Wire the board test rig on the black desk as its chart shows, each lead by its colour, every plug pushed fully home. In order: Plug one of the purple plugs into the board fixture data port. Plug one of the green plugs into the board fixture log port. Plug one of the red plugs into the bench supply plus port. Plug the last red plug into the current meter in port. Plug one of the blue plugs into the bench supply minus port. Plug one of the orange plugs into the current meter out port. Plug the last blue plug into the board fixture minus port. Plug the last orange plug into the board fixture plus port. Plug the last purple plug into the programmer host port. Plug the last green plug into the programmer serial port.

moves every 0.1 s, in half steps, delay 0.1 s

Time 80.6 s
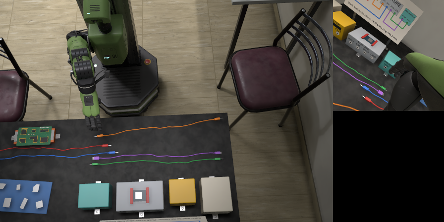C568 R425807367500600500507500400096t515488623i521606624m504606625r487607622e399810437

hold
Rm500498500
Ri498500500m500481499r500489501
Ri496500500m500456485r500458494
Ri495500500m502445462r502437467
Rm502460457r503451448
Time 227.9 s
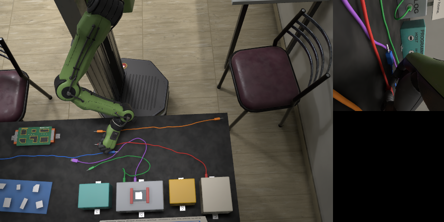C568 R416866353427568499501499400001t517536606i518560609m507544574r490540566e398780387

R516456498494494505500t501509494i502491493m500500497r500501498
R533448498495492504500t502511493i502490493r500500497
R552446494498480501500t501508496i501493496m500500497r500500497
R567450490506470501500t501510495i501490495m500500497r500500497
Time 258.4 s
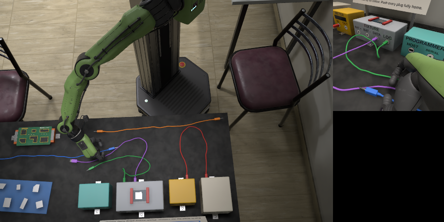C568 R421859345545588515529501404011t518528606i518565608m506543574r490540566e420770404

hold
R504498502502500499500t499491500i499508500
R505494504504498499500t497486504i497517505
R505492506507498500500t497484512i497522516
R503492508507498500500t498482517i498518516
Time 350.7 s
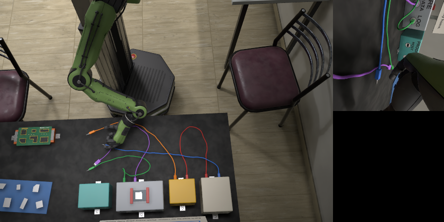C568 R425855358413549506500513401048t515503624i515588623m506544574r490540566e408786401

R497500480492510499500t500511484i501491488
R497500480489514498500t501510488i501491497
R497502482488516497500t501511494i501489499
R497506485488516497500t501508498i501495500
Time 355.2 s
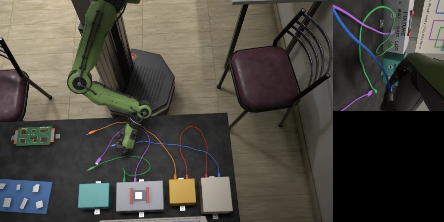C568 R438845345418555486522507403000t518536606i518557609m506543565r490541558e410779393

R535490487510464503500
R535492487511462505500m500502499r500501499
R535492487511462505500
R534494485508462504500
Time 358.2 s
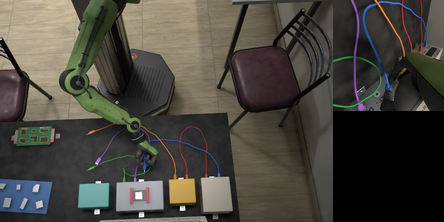C568 R471846321478553418591542503000t518536606i521557609m506545563r490543556e413757381

hold
R500504493500500497500
R500510480503500490500
R500522470504498485500
R502532466503494483500
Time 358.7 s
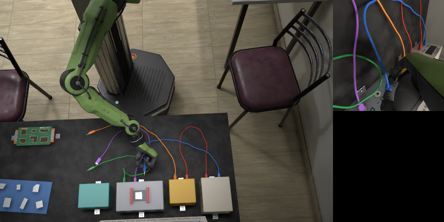C568 R471847318480555419592538504000t518536606i521557609m506545563r490543556e412759381

R503538473501494484500t502510495
R502538486499498491500
R502532496498500497500t500510495i500490494
R502522499
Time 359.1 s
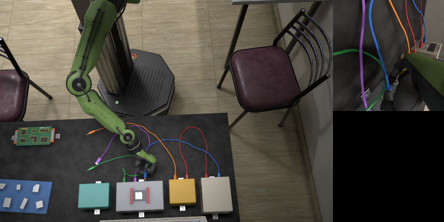C568 R471855313487557419595530506000t519536606i521557609m506545563r490543556e413771387

R502514499499498498500
hold
hold
hold
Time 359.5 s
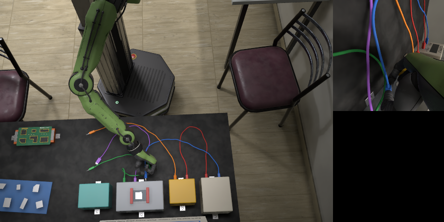C568 R471858313488557418595530507000t518536606i521557609m506545563r490543556e414776389

R502498499500502497500
R504500495502502493500
R501500492
R501500492500500497500
R501500494499500498500
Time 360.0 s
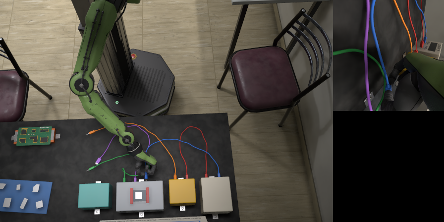C568 R471858312489558419596527506000t518536606i521557609m506545563r490543556e414776389

hold
Rt501511495i500489493
Rt501510495i500490494
hold
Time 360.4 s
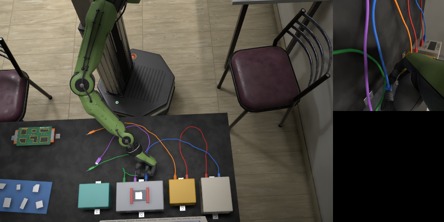C568 R472858312489558419596526506001t518536606i520557609m506545563r490543556e415777389

R499498496t501512494i502488493
R499498491500500497500t501511494
R499500488499500496500i502489493
R499500488499500496500t501513493i503487492
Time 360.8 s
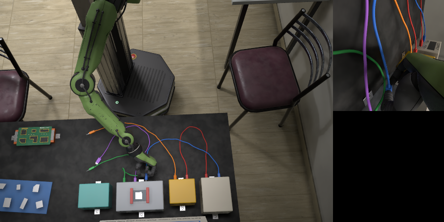C568 R472857311490558419597525506001t518535606i518557608m506545563r490543556e415777389

R499500488t501515492i503485491
R499500491t502517490i504483489
R496500491499500498500t501519489i504482488
R496500488t501521487i504480486
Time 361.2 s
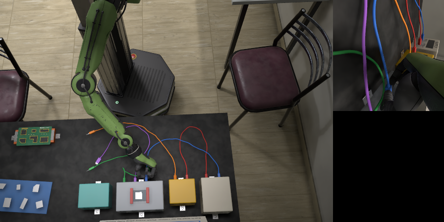C568 R472858310491558419597523506001t519536606i519557608m506545563r490543556e416778390

R496500488t502521487
R495500486499502498500
R495502486500502497500
R494502485
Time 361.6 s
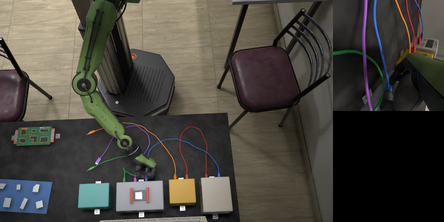C568 R472858309492557419597522506001t519536606i519557608m506545563r490543556e417778390

R492502486499500498500
R492502489
R493500488
R493502488499502498500
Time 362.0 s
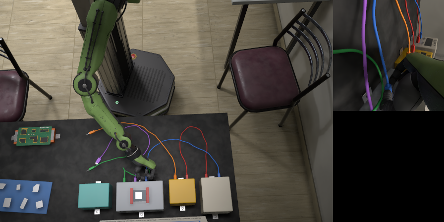C568 R472858308493557418598520506001t520536606i519557608m506545563r490543556e417779390

R494502485500502497500
hold
R493502483
hold
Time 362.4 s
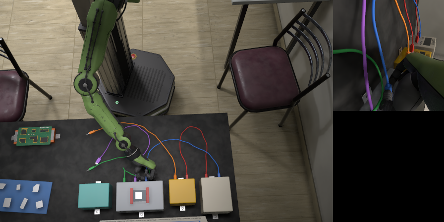C568 R472858307494558418598519506001t520535605i519557608m506545563r490543556e418780390

R494502485
hold
Rt500520488
Rt499515492i502486491m500499503r500499502
R495500489t498503499i500499497m500498507r500497506
Rt497494502i499507500m500500508r500499507
R494500492500500500500t497492503i498509501m500499508r500498507
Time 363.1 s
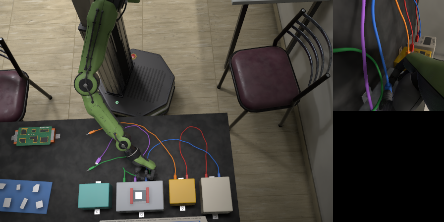C568 R472858307494558418598519506000t520535605i520557607m506544566r490542558e418780390

Rt498492502i498509502m500500505r500499505
Rt500497500i499503501
R500496503t500499499r500500502
R495484506504500502500
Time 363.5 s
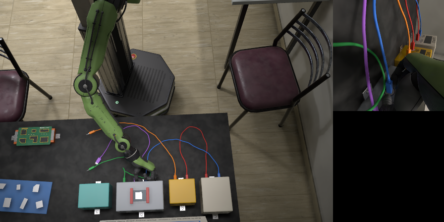C568 R471858306494558418598519506013t517528607i517567608m506544574r490540566e418779390

R488468514508500507500r500500499
R477460527513506511500r500500499
R469464535515514514500
R464474536514526512500
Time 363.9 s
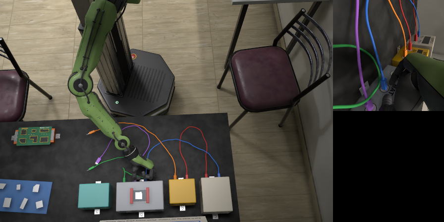C568 R468853309490561422597523505012t518528606i518566608m506544574r490540566e413769386

R465484533510534507500
R464490532508538504500
R460490534504540502500
R459492535502540499500
